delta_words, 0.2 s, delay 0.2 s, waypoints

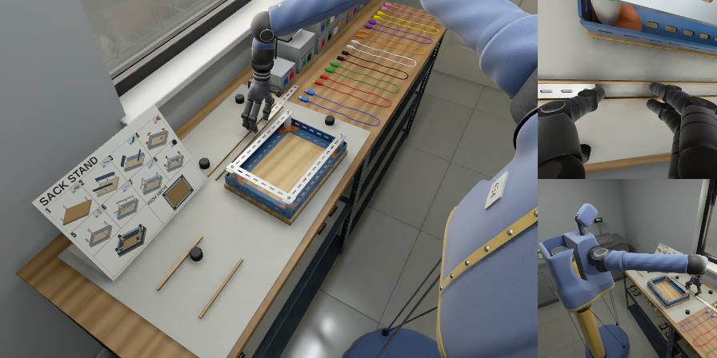R -56 951 1066, -9 99 -14, -52 -16 -84, 71, tips 0 -49 176, 15 45 177, -15 45 177. Base. Camera 987, -2 77 64, 100 2 0

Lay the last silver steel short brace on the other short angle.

R right 7 up 27 away 12 tipaway 1 ccw 7 tipleft 1 close 35t500516482i500480483m500480483 B500501500
